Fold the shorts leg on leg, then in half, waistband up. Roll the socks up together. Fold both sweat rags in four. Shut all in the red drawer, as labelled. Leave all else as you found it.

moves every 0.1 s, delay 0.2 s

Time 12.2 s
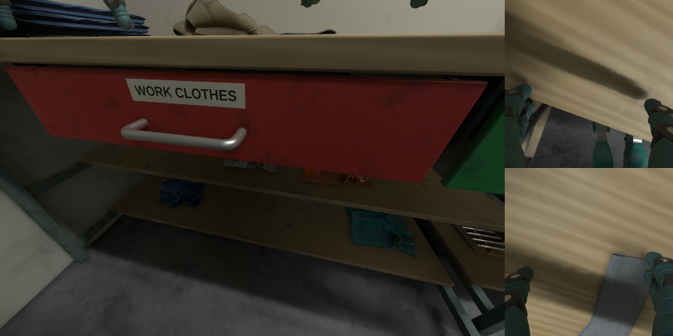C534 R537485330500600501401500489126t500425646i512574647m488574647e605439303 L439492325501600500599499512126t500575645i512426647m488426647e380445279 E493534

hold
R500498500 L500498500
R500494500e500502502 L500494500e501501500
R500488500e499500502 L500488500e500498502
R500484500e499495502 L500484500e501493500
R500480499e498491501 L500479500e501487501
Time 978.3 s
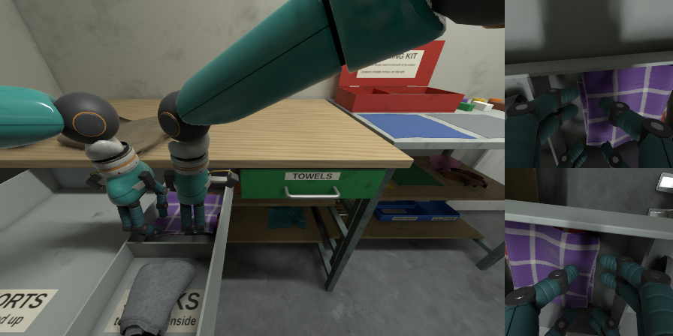C533 R471576318489599507514508401023t500479645i512520647m488520647e535485282 L448577317511599506512493599023t500520645i512480646m488480647e391500262 E500533

R500468499504500500500 L501468499504500500500
R500463502507500500500 L500464502506500500500
R500461504508500500500 L500461504508500500500
R500461506508500500500e505465502 L500460506509500500500
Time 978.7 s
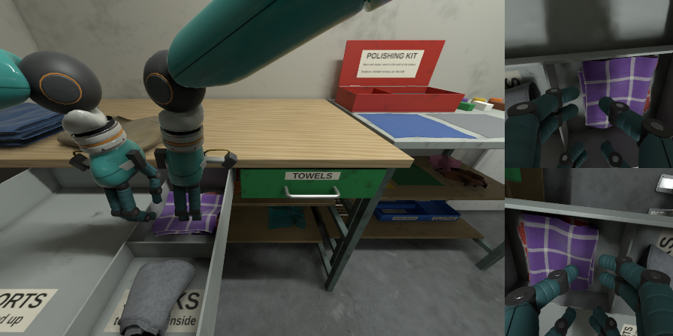C533 R469565320489599511515512402022t500479645i512519647m488519647e537476287 L447567318511599510512488599022t500520645i512481646m488480647e386497264 E500533

R500462508509500500500e503466500 L500461508509500500500
R500465510509500500500e503471499 L500465509509500500500
R500472509508500500500e502477498 L500472509508500500500
R500484506505500500500 L500484506505500500500
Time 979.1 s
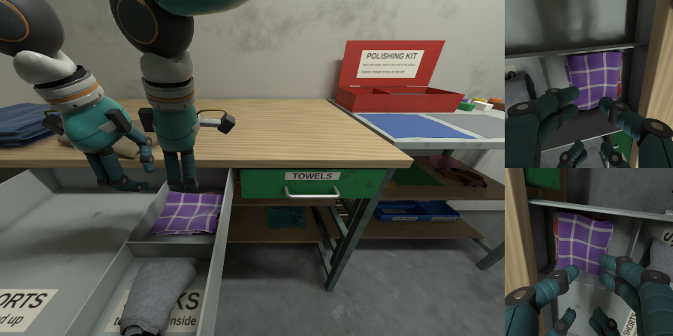C533 R471546321489596524515526404022t500479645i512519647m488519647e541459287 L448547320511596524512475596022t500520645i512481646m488480647e383487260 E500533

hold
L500501500
hold
R500499501t500496500i500505500m500505500 L500499501t500505500i500495500m500496500
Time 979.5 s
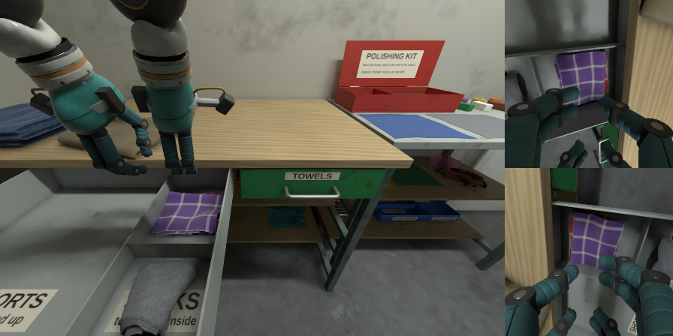C533 R471541323489595530514531406022t500479645i512519647m488519647e541453286 L448542322510595530512469594022t500520645i512481646m488480647e382484260 E500533

R501499504t500487500i500513500m500513500 L498499506500498501500t500513500i500487500m500488500
R502499509501500500500t500479500i500521500m500521500 L495499511500496502500t500521500i500479500m500480500
R503499515502501500500t500481500i500520500m500520500 L492498518500494503500t500525500i500474500m500474500
R503498519i500513500 L489496524500492504500t500527500i500472500m500472500
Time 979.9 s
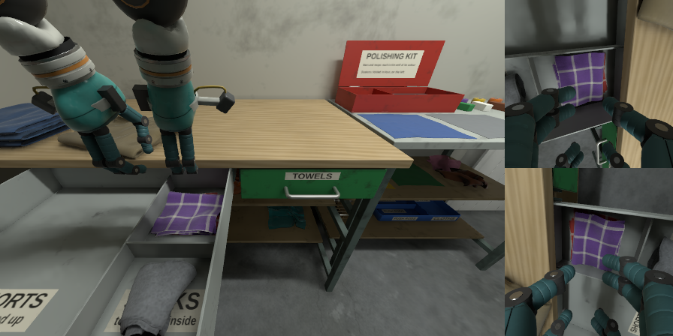C533 R471540324489595530515531406037t500472645i512526647m488526647e541453286 L448542324509595530511469595037t500528645i512474647m488474647e383484261 E500533

R503498520502500500500 L489496526500491504500t500528500i500472500m500472500
R504497520502500501500 L489496526501491504500t500519500i500478499m500478499
R504497520502501501500 L488496525501491504500t500513499i500487499m500487499
R504497521502501500500 L488496526500491504500t500507499
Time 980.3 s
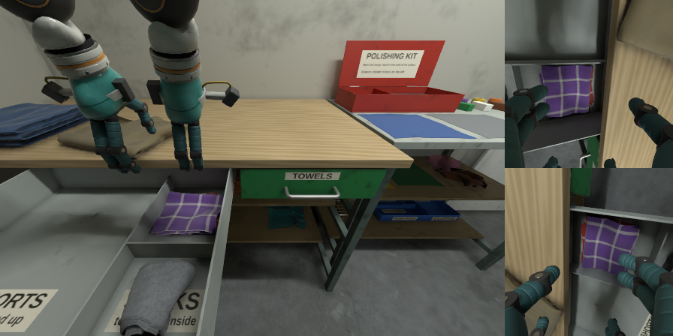C533 R472539333488594533514534407068t500457645i512542647m488543647e542456286 L442540335499595531500469595109t500563646i512438647m488438647e388483266 E500533

R503498521502500500500 L488496526500492504500
R503498520502500501500 L489496525501492504500t500501500
R503498516502501501500 L491497520501493504500
R503498511 L494498514500495503500
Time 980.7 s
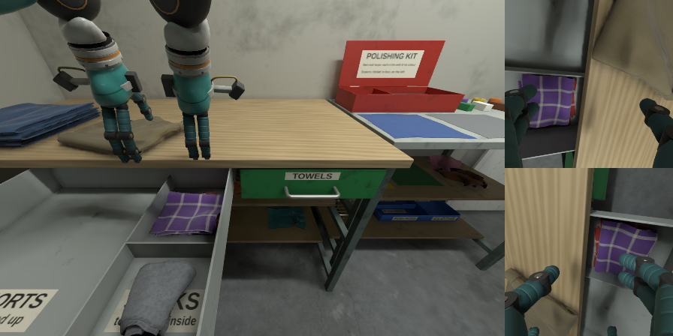C533 R474538342488593535513536408069t500456645i512542647m488543647e542458287 L438538345491595530491469595120t500570645i512433646m488433647e393482270 E500533

R501499506501500500500 L496498508
R500500502e498497499
hold
hold
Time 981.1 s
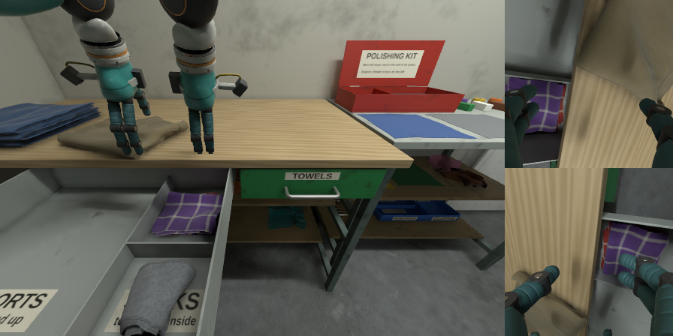C533 R475538346488592537512538408069t500456645i512542647m488543647e541460287 L435538350486595529486469594120t500569645i512432646m488432647e397481274 E500533

hold
hold
Le501507499
L501500500e504520498
Le507529497
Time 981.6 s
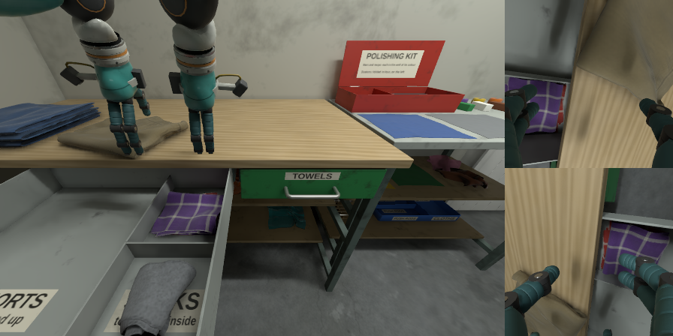C533 R475538346488592537512538408069t500456645i512542647m488543647e541459286 L435538350486594529486469594120t500569645i512432646m488432647e397481274 E500533

Le510532496
Le513530496
Le515529496
Le518529496
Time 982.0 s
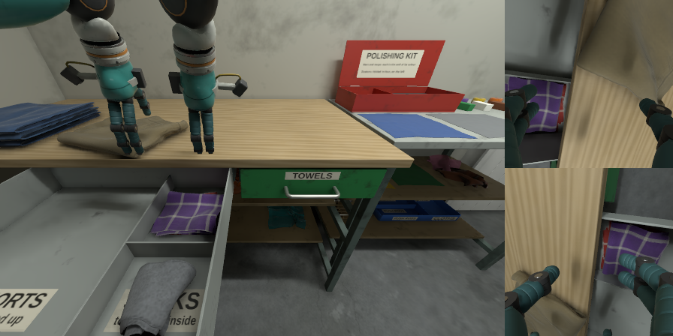C533 R473540348488592537512538408069t500456645i512542647m488543647e539461289 L434539352486595529486469594120t500569645i512432646m488432647e400497274 E500533

Le520528496
Le522525496
L500500500e524523497
Le526521497
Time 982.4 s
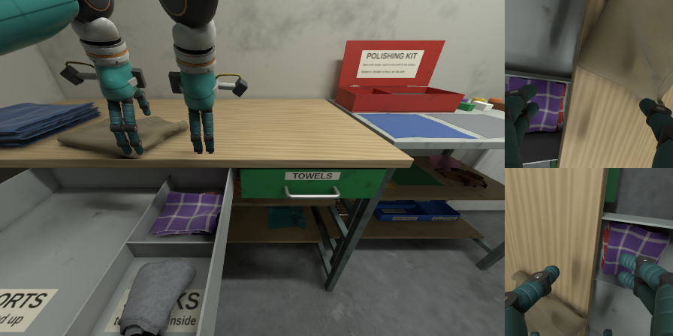C533 R475538346488592537512538408069t500456645i512542647m488543647e541459287 L435537350487595529486469594120t500569645i512432646m488432647e410507271 E500533

Le527520497
L500500500501499501500e528517497
Le530515497
Le531511498
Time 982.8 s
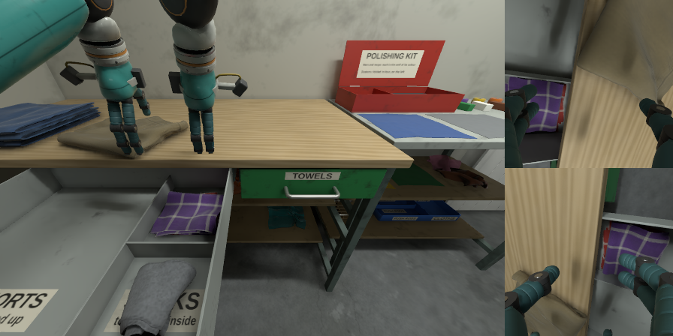C533 R475538346488592537512538408069t500456645i512542647m488543647e541459287 L435537350487595530486469594120t500569645i512432646m488432647e419513270 E500533

Le527508499
hold
R500500500 L500500500500500501500
hold
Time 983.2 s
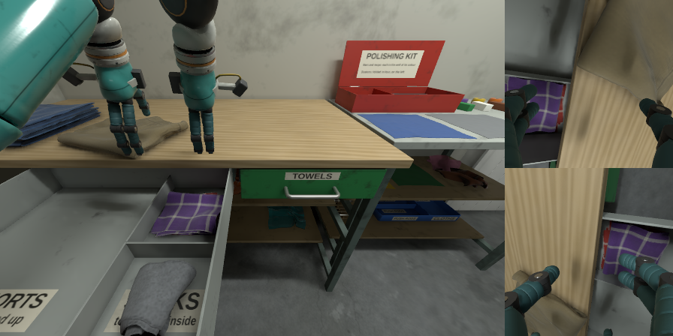C533 R475538346488592537512538408069t500456645i512542647m488543647e541459286 L435538350486594530485468594120t500569645i512432646m488432647e431519269 E500533

hold
hold
B500501500
B500505501
B500510501
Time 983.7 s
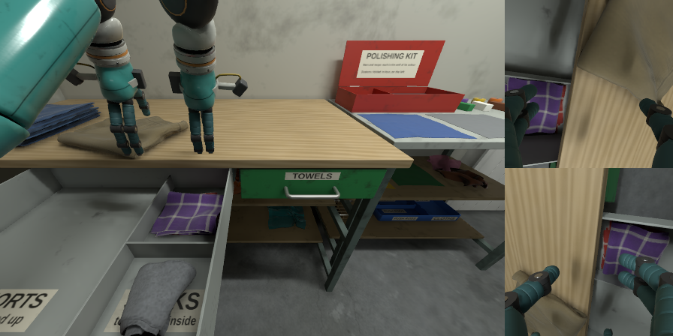C533 R475538346488592537512538408069t500456645i512542647m488543647e541459286 L435538350485594530485468594120t500569645i512432646m488432647e432519269 E500533

B501516502
B501521503
B501525504
B501528504
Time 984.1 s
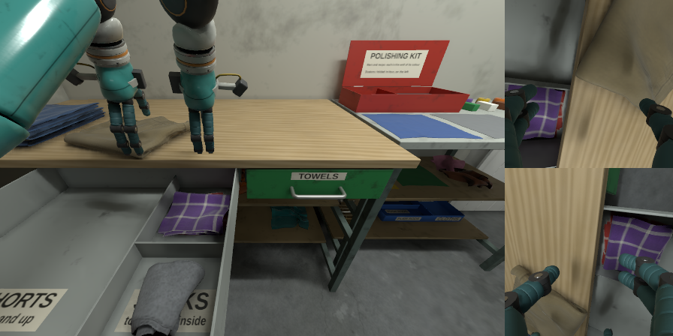C533 R473537347488592537512538408069t500456645i512542647m488543647e540458288 L433537351485594530485468594120t500569645i512432646m488432647e431519269 E500533

B501531504
B501534504
B501536505
B501536505
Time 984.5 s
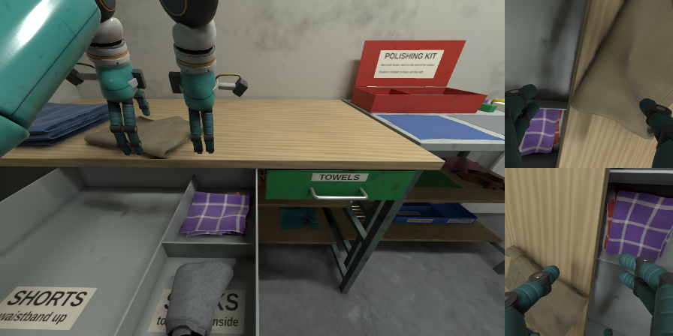C533 R473539343488592537512538408069t500456645i512542647m488543647e541460284 L434539347485594530485468594120t500569645i512432646m488432647e432520266 E500533

B502536505
B502535505
B501533505
B501531504
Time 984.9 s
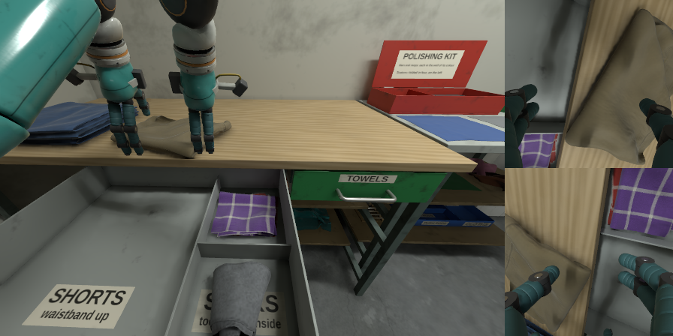C533 R472541347488592537513538408069t500456645i512542647m488543647e539462288 L432541350485594530484468593120t500569645i512432646m488432647e430522269 E500533

B501528503
B501523503
B500519503
B500514502
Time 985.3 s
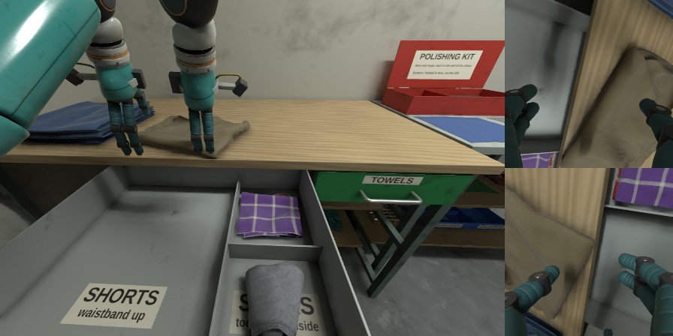C534 R470543347489592537511538408069t500456645i512542647m488543647e537464287 L430543351486594530486468594120t500569645i512432646m488432647e427524270 E500533

B500509501
hold
hold
hold
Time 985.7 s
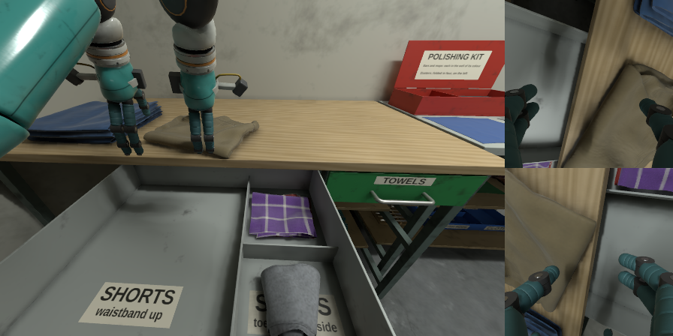C533 R474537346488592537512538408069t500456645i512542647m488543647e540458287 L434537350486594530486468594120t500569645i512432646m488432647e431519269 E500533

hold
hold
R500501503 L501502504
R500503507 L502503509499500500500e497492506
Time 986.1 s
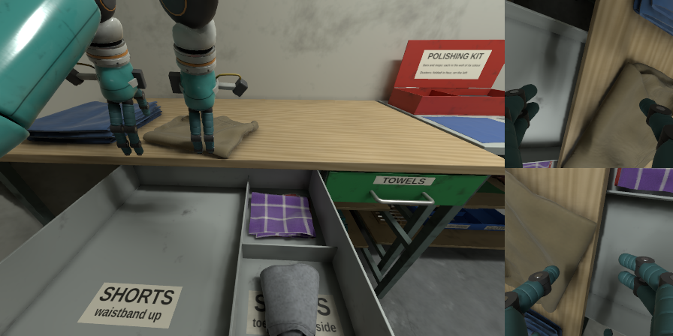C533 R474537346488592537512538408069t500456645i512542647m488543647e540458286 L434537350486594530486468594120t500569645i512432646m488432647e431519269 E500533

R500505510499500500500 L504505514498500500500e495487509
R500507511 L503508516498500500500e495485511
R500509511 L503510515498500500500e496485510
R500511510 L503511513498500500500
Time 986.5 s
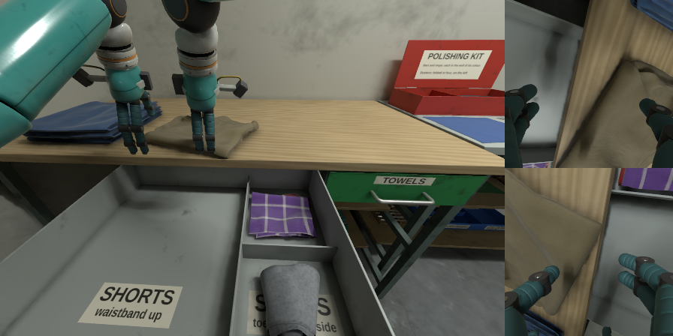C533 R474539349488593536512537408069t500456645i512542647m488543647e538461286 L436539355485595528486470594120t500569645i512432646m488432647e430515272 E500533

R500511508499499500500 L503511511498500499500
R500513506 L503513508498500499500
R501515505 L502515506
R501517504 L501516505499500500500
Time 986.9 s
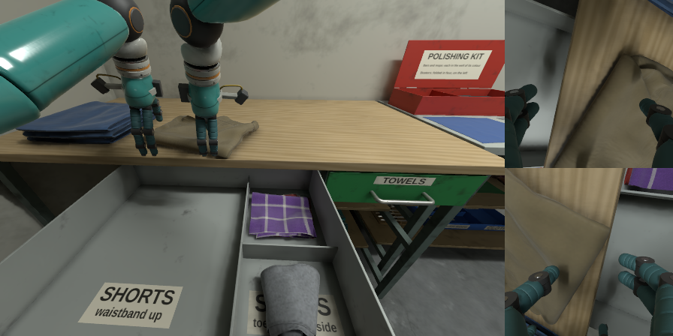C533 R474544353488593535512536408069t500456645i512542647m488543647e535467285 L437544360486596525485473595120t500569645i512432646m488432647e430510276 E500533

R501517503 L501517503
R500516501 L501516501
R500512501 L500514500
R500507500 L500511500
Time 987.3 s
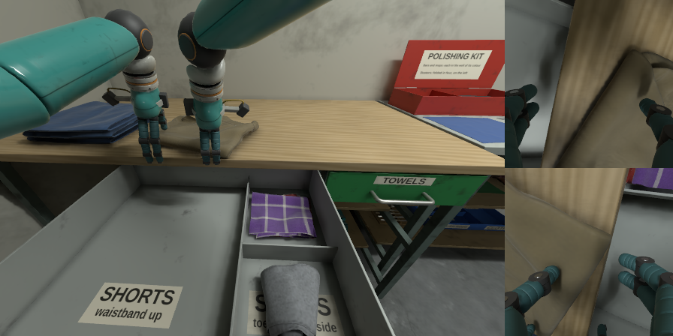C533 R475551355488593535513536408069t500456645i512542647m488543647e532474284 L438551362486596523485475596120t500569645i512432646m488432647e432508277 E500533

R500503500
hold
L500500500
hold
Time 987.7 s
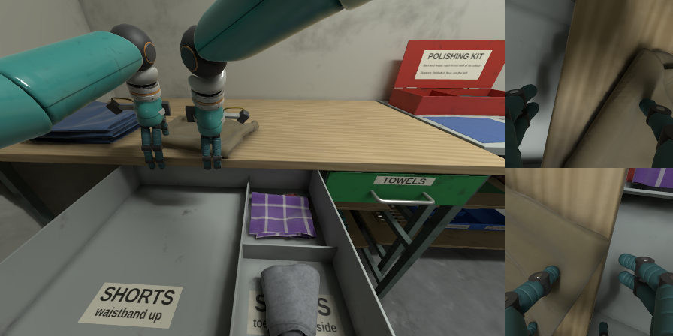C533 R475554355488593535513536408069t500456645i512542647m488543647e530477283 L438555362486596523485475596120t500569645i512432646m488432647e432510276 E500533

hold
R501502500 L500502501500500501500
R501504500500501500500 L501504501
R501505500 L501504500
R501504500 L500503500
R500503499 L500503500
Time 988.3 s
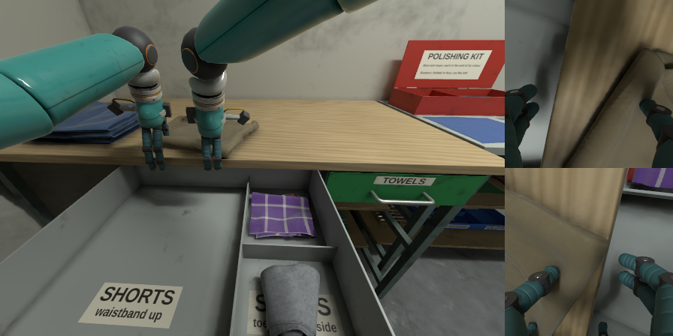C533 R475555355488593535512536408069t500456645i512542647m488543647e530477283 L438556362485596523486475596120t500569645i512432646m488432647e433510276 E500533

R500503500t500499500 L500503500
R500503500 L500503500
R500503500 L500503500
R500503500500500500500t500500501 L500503500
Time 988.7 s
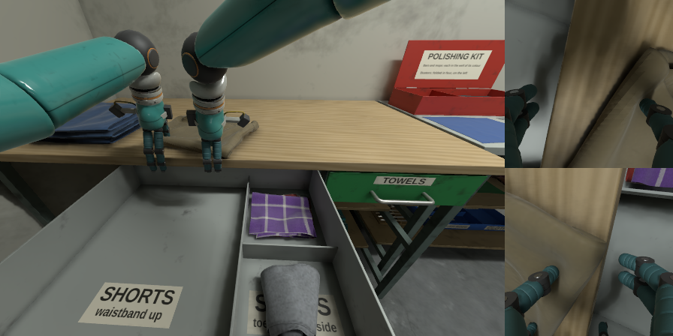C533 R475556355488593535512536408069t500456645i512542647m488543647e530478282 L438557362485596523486474596120t500569645i512432646m488432647e433510276 E500533

R500504500 L500503500
R501500500 L500500500
Lt500498501
Rt500501500 L500500501
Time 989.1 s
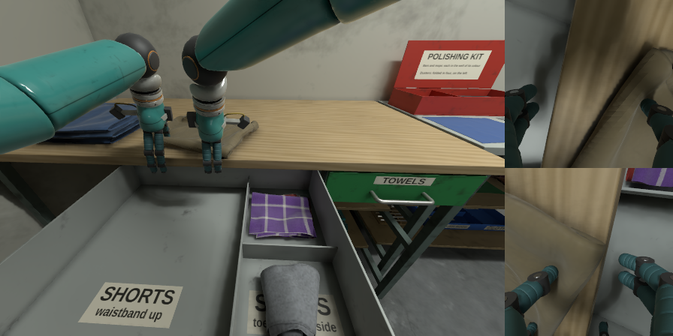C533 R475556355488593536512537408070t500455646i512542647m488543647e530479282 L438558362485596524486474595121t500570645i512432646m488432647e433510276 E500533

Lt500497501
Rt500501500
hold
Lt500492500i500507500m500507500
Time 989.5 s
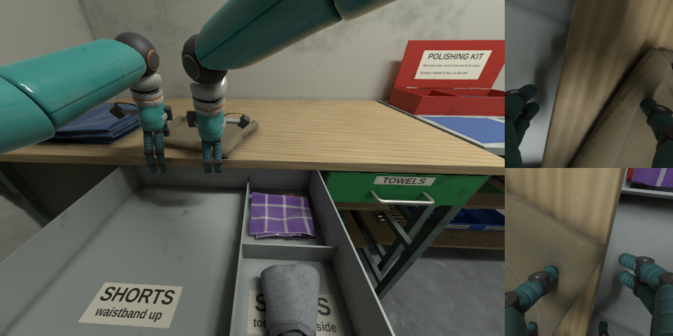C533 R475556355488593535512537408070t500455646i512542647m488543647e530478283 L438558362485596524486474595120t500570645i512432646m488432647e433510276 E500533

R501501500t500502500 L500501498t500487500i500512500m500512500
R502501500 L500501496500500499500i500512500m500512500
R503501499500500500500 L500501496501500499500t500490500i500512500m500512500
L499502496501500500500t500492501i500512500m500512500
R502501499 L499502496501500500500t500492501i500512500m500512500
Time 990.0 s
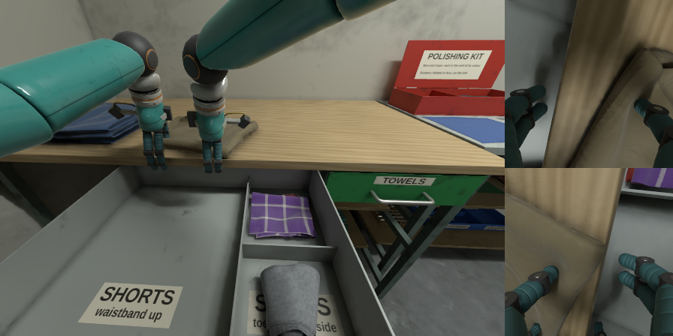C533 R475556355488593536512537408070t500455646i512542647m488543647e531478283 L438557361486596525485473595100t500561645i512444647m488444647e432511275 E500533

R502501499500500500500 L500502495501500500500t500491501i500505500m500505500
R502501499 L500502495501500500500t500489500i500504500m500504500
R502501499 L500502496501500500500t500497500
R502501499500500500500 L499502496501499500500t500491501i500509500m500509500
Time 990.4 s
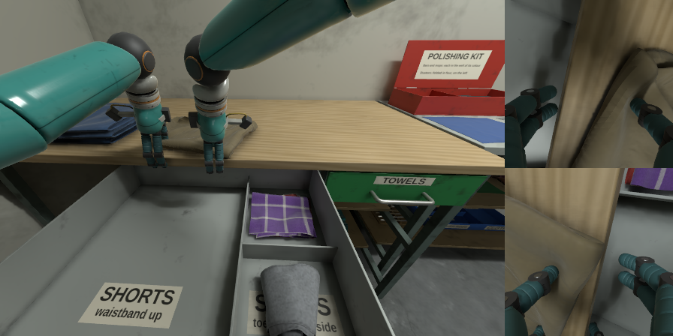C533 R476556354488592536512538408070t500455646i512542647m488543647e533477284 L438557360486595528486470594085t500557645i512455647m488455647e431515272 E500533

R502501499 L499502495502499500500t500493501i500504500m500504500
R502501499 L499501495502500500500t500481500i500511499m500511499
R502501499500500500500t500503500 L499502496501500500500t500491500i500503500m500503500
R502501499 L499502496501500500500t500493500i500495500m500495500
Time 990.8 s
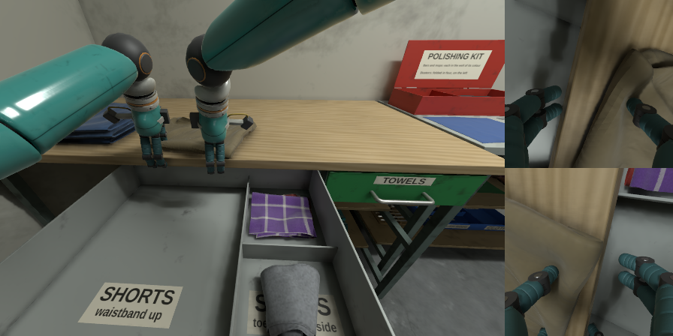C533 R477556354488592537512538408070t500455646i512542647m488543647e534476284 L438557358486594531485467593075t500553646i512461647m488461647e430518270 E500533

L499502495501500500500t500496500
R502501499 L499502495501500500500
R502501499500501500500 L499501496501500500500t500495500
R502501499 L500501496501500500500t500494500i500499500m500499500
